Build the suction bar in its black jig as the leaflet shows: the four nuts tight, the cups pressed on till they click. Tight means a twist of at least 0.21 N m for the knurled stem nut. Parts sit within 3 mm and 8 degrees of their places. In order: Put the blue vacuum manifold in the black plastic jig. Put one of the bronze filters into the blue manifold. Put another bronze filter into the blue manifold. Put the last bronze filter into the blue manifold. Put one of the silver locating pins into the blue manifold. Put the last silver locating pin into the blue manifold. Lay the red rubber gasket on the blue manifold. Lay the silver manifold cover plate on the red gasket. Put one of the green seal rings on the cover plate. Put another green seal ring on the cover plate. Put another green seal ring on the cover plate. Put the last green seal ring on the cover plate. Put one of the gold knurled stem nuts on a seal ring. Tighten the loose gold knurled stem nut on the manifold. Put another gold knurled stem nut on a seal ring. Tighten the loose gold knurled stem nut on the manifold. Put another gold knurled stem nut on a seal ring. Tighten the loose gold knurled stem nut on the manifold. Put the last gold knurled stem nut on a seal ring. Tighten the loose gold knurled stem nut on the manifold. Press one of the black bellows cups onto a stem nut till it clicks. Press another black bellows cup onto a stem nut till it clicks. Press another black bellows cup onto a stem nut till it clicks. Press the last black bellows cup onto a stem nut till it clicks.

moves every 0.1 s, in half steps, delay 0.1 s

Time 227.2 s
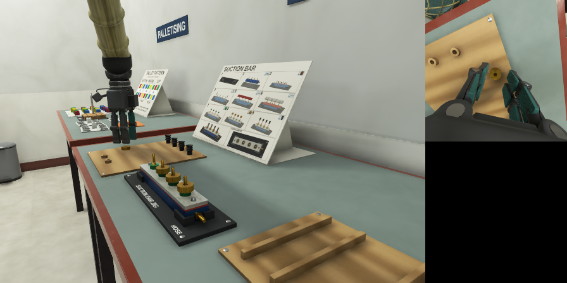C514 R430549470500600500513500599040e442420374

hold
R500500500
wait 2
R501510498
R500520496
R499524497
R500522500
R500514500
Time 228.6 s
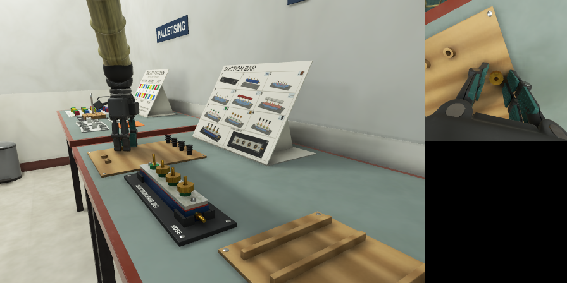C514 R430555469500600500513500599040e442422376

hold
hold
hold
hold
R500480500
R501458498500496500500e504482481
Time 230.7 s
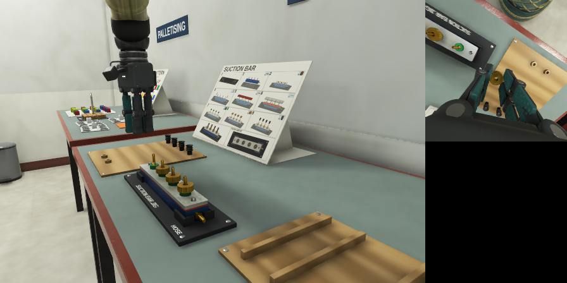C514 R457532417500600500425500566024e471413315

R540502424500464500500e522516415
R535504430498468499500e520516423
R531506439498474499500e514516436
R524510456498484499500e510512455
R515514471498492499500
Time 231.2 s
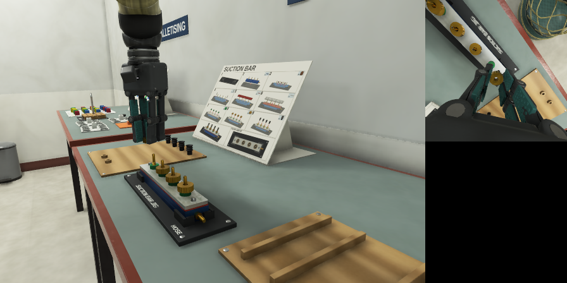C514 R466533400500600500411500545024e475417297

R505514487
R502510497
R500506500500500500500
R500504500
R498504499
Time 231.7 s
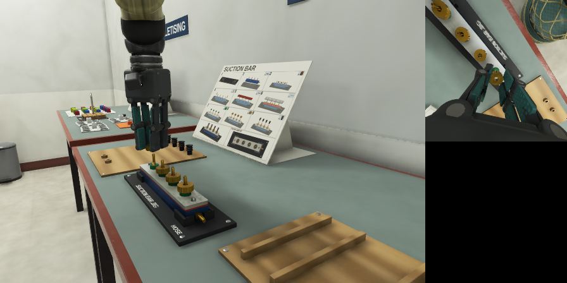C514 R467536397500600499409500543024e476419294

hold
hold
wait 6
R502504501
R502508501
R502516501
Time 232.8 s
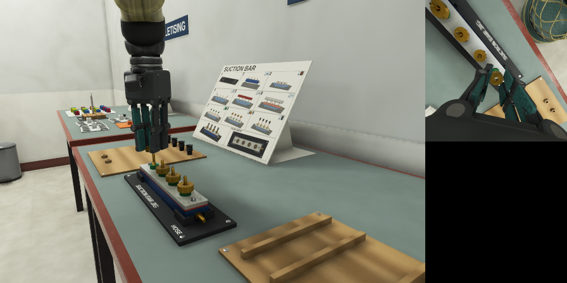C514 R467537397500600499410500543024e476419295

R499520502
R499522502
R500522500
R500516500e505514503
R498510499
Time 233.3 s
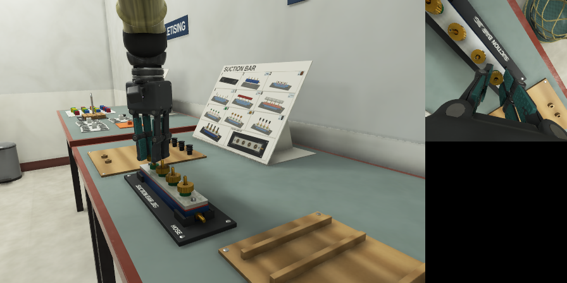C514 R468543397500600499410500543024e477421297

R498504499
hold
hold
R498500499500544500500
R498500499498588499500e483470520
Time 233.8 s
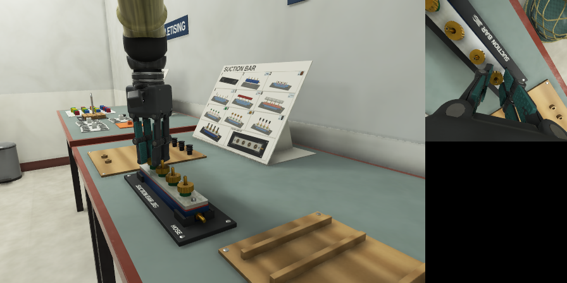C514 R468544397500600499412500547024e477420298

R500500500498600499500
R500500500498602499500e478464526
R500500500498602499500
R500500500498602499500e471460534
R500500500497602498500e469460537
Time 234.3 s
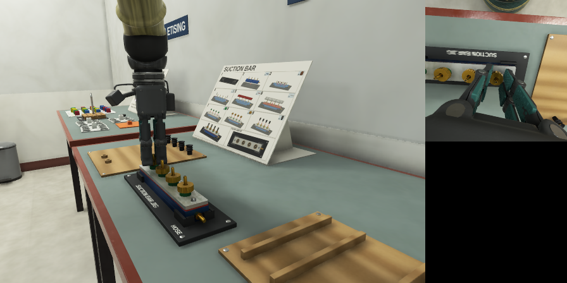C514 R468544397499600499479501598024e472413303

R499500502498602496500e464458541
R499500502498602496500
R499500502497602498500e457454549
R499500502498602499500
R500502500501594498510e453460549
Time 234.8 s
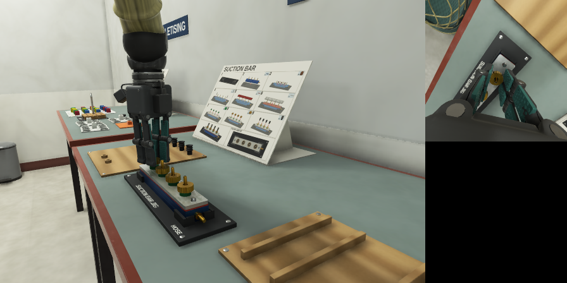C514 R468544397500600498570501572024e462401314

R500502500499562497500
R500500500498520499500e474482529
R500498500500468500500
R500498500500428500500
R500500500501408503500
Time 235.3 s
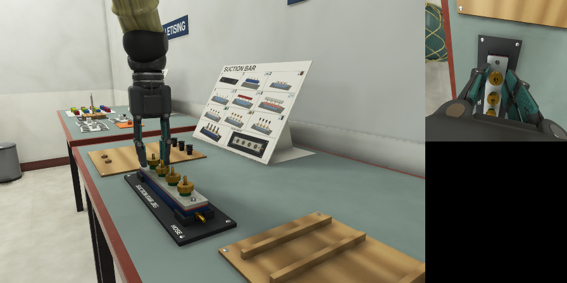C514 R467544397500600499591501542034e455395321

R500502500501398503500e549542452
R500500500500394500500e548546450
R500500500500392500500
R499500502501392503500e541548459
R499500502501394503500e538548460
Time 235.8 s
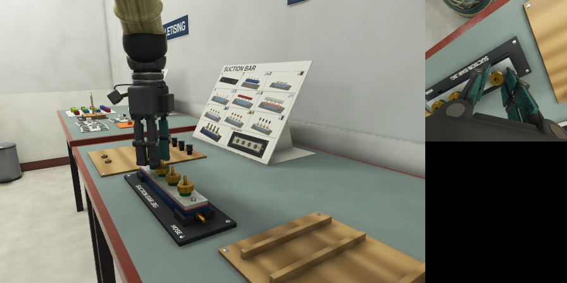C514 R468544397500600498516502599034e466406309

R500500500502394501500e533546464
R498498499502392501500
R498500499499394502500e527540474
R499500502499396502500
R500502500502398501500e520538477
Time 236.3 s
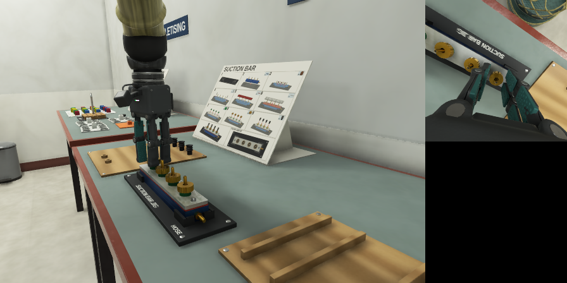C514 R468544397500600498417501556034e476420299

R500500500502398501500
R500498500501398503500e517534482
R499500502501398503500e517534482
R500502500500398500500e514532488
R497500501500398500500
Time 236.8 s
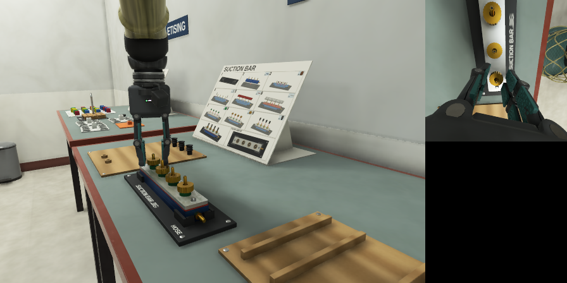C514 R468544397499600499404499471034e480427294

R497498501502398501500e511526486
R500500500501398503500
R500502500501398503500e512528488
R499500502502398501500
R498500499502398501500e509524489
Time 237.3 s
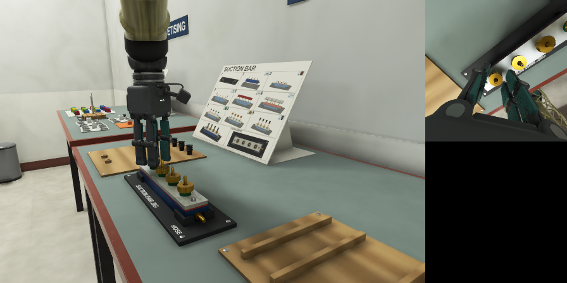C514 R468544397499600498471498404034e483435291

R500498500502398501500
R500500500500398500500e507522492
R499500502500398500500
R499500502501398503500e507522492
R500498500501398503500
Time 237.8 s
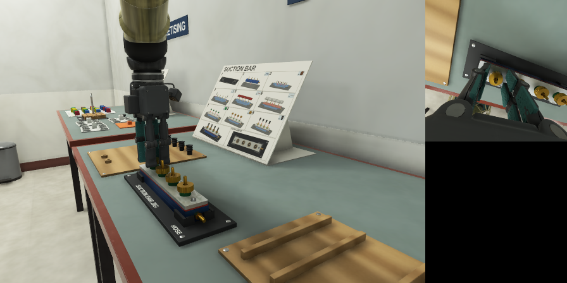C514 R468544397500600499564499423034e485440289

R500500500502400501466e506520494
R499500502500426500500
R497500501500464500500
R498500499500490500500
R500500500500498500500
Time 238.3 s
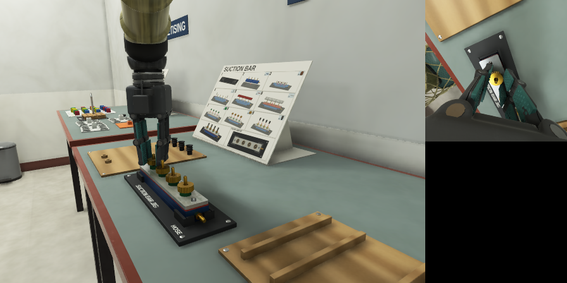C514 R468544397500600499599500487024e487444287

hold
hold
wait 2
R500500500500544500500e499496502
R500500500498588499500e497490505
R500500500498602499500
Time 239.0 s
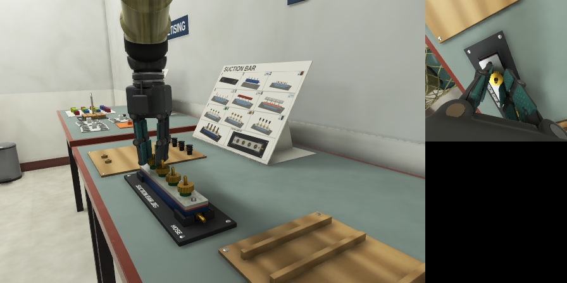C514 R468544397499600499597500474024e486444287

R500500500499602497500e494482506
R500500500499602497500
R500500500498602499500e494480510
R500500500498602499500e493480512
R500500500498602499500e491478511
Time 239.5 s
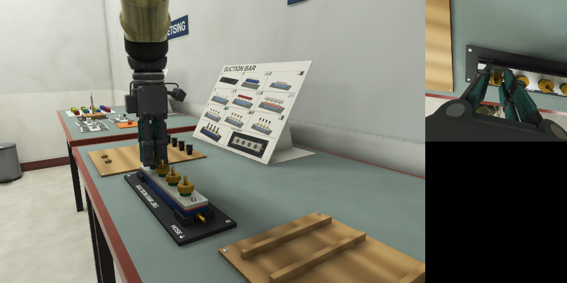C514 R468544397499600499532499405024e485439289

R500500500497602498500e492478514
R499500502497602498500
R499500502498602499500e489474514
R500500500498604499500e491478511
R500500500498602499500e490476513
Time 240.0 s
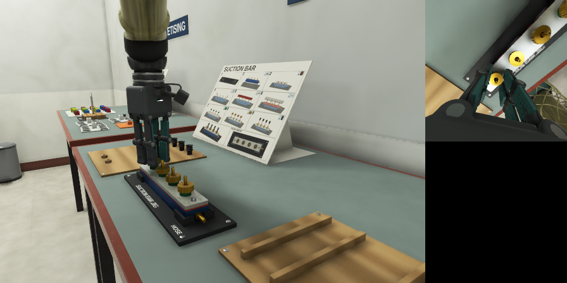C514 R468544397499600499439499421024e482432292

R500500500498602499500e488472516
R499498502498602499500e485470517
R499498502497602498500e484470519
R500498500498604496500
R500498500499604497500e482464519
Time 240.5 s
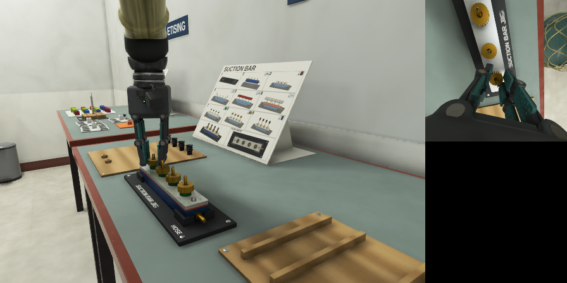C514 R468544397499600499400499508024e479425296

R500498500499602497500
R500498500498604499500e478462526
R499498502498606499500e478464526
R497498501498608496500e472460532
R497498501498608496500
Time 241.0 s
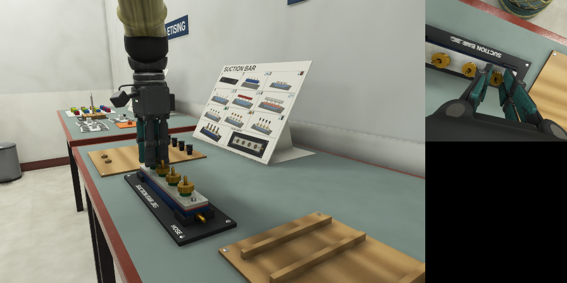C514 R468544397499600499463500593024e472413303

R500498500498608499500e465454540
R500498500498608499500
R500498500498606499500e456454546
R500498500497606498500e456458546
R500498500497608498500
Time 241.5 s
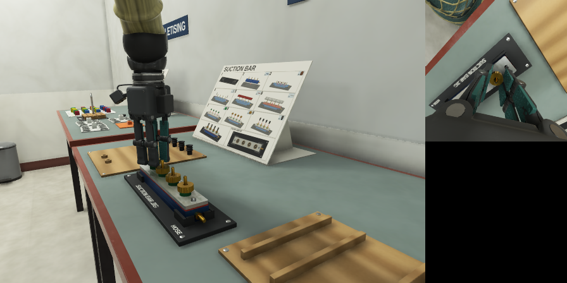C514 R468544397499600499553501585024e463402312

R500498500498598499510e450458554
R500498500498560499500
R500498500498516499500e473482526
R500500500500466500500
R497500501500426500500
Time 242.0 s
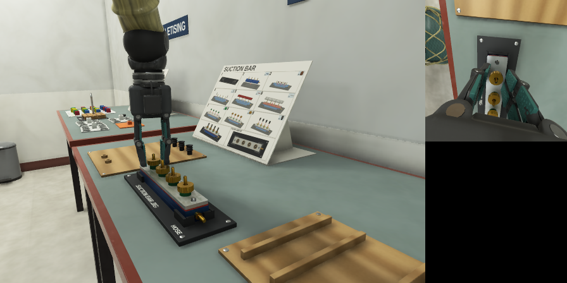C514 R468544397499600499593501537034e453394322

R501500498500406500500e544532457
R501500498501398503500
R499500502501394503500e549546448
R499500502502394501500e545548452
R500500500502394501500e541546454
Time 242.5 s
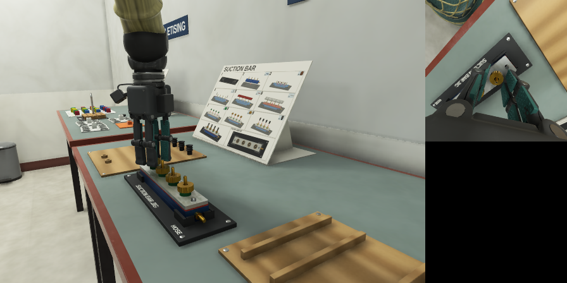C514 R468544397499600499535502594034e464403312

R500500500500392500500e539546462
R499500502499394502500
R497500501501394503500e530544469
R497500501501394503500e528544468
R501500498502394501500
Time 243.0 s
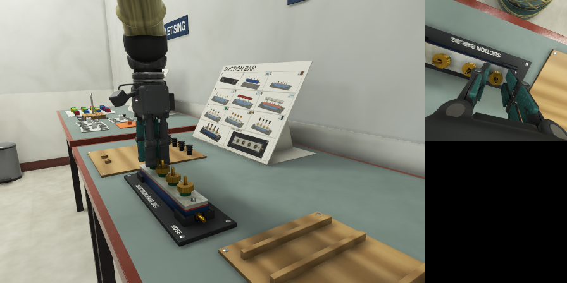C514 R467544397499600498438501578034e473415302

R500502500502396501500e522540478
R499500502500396500500
R500500500500398500500e517534482
R497500501501398503500
R500500500501398503500e515532483
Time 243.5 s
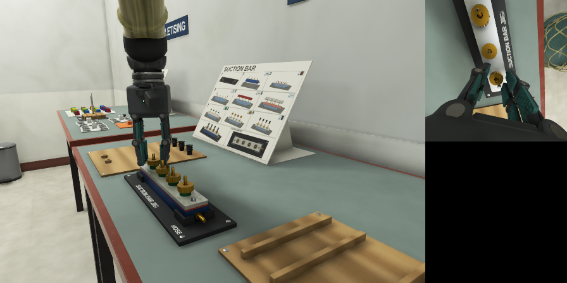C514 R467544397500600498402500479034e480427295

R500500500502398501500
R500500500502400501500e513528487
R499498502500400500500
R499500502500398500500e511526490
R500500500501398503500
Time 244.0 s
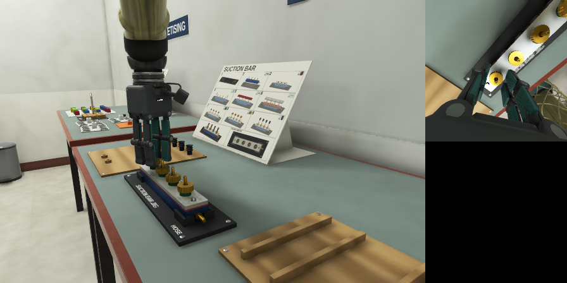C514 R468544397500600499454499411034e483432292

R498500499501398503500e509526489
R498500499502398501500
R499500502502398501500e507522492
R499500502500398500500
R500500500500400500500e508524495
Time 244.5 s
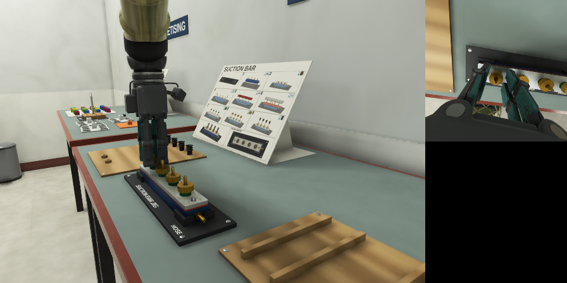C514 R468544397499600499549499413034e485439289

R500500500501400503500
R500500500501402503466e506518494
R500500500500434500500
R497500501500472500500
R499500502500492500500
